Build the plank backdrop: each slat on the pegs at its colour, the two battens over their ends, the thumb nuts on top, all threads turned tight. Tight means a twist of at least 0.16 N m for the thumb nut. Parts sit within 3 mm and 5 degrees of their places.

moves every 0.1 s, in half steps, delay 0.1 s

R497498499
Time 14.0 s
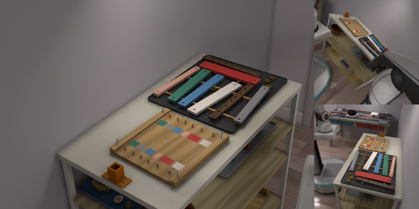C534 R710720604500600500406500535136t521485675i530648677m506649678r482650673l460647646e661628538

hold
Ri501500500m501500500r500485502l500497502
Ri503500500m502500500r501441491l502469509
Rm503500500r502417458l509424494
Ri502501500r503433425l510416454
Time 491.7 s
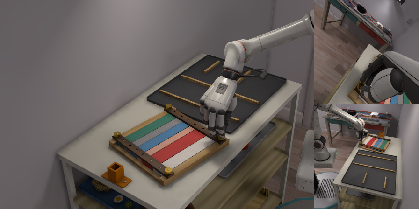C534 R548764599497600498448497415008t521551677i533581678m509582678r486557593l470555584e654658601

R502502504498428496500
R502502504500430496500
R499500503500428496500
R500500500500430496500
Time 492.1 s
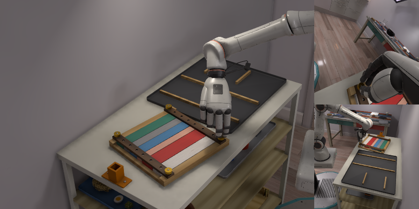C534 R547764599499600497501497400008t521551677i533581678m509582678r486557593l470555584e637661606

R501502502500444496500
R501502502501460497500
R503508501501478497500
R503514501
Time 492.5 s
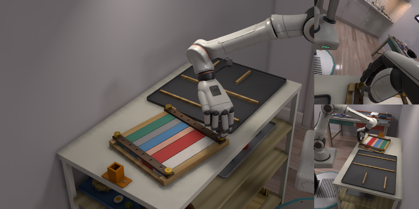C534 R547764599500600496538496408008t521551677i533581678m509582678r486557593l470555584e625665608

R503516503501504497500
R503516503502510499500
R503516503502518499500
R504514505502526499500t500501500m500502502
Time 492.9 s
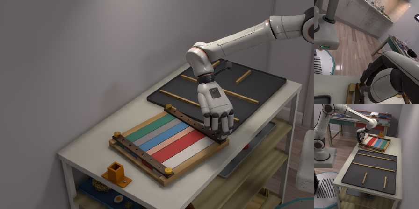C534 R547766599501600496534496406008t521551677i533581678m509580676r486557593l470555584e624665608

R504514505502540499500
R504514505502554499500m500503503
R504514505502558499500
R506514504502558499500
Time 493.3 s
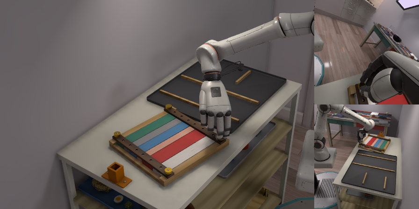C534 R547766599500600496501496400008t521551677i533581678m509579676r486557593l470555584e631662608

R506514504503558501500t500501499m500504504
R505514502503558501500
R507514501502558499500m500505504
R507516501502558499500t500502500m500506505
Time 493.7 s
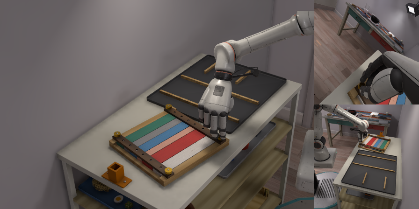C534 R547766599499600497458496409007t521551676i533581678m509579676r486557593l470555584e644659604

R507516501502558499500m500507505
R507516501502558499500
R506516500502558499500m501508505
R506516500502558499500m501509506
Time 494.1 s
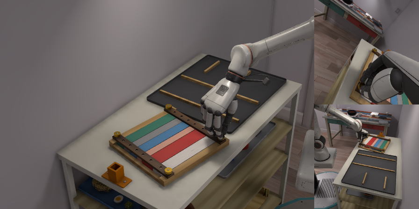C534 R547766599497600498423497436007t521552677i533581678m508579677r486557593l470555584e659658599

R506518500500554500500
R506518500499548498500m501510506
R506518500501542497500
R506520498501536497500
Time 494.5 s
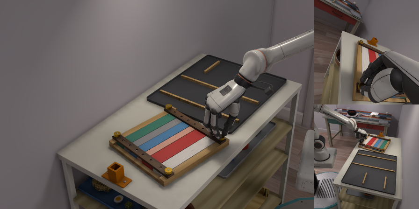C534 R547765599496600499405496470006t521552677i533581678m509579677r486557593l470555584e671659597

R506520498501530497500m500511506
R506520500501528497500
R506520500501528497500m500512506
R506520498498528496500
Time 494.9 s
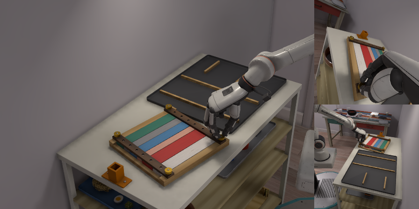C534 R548765599496600500400496493006t521553677i533581678m509579677r486557593l470555584e676660598

R504520498498526496500m501513506
R504520500500526496500t501499500
R504520500501528497500m501513506
R504520500499530498500m501513506
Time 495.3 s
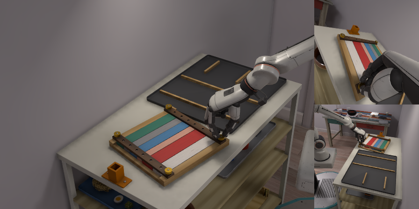C534 R548765599496600501401496513006t521553676i533581678m509580677r486557593l470555584e678660599

R504520500499532498500
R503520501498534496500t500499500m501513506
R503520501498540496500
R503520501499550498500m501513506
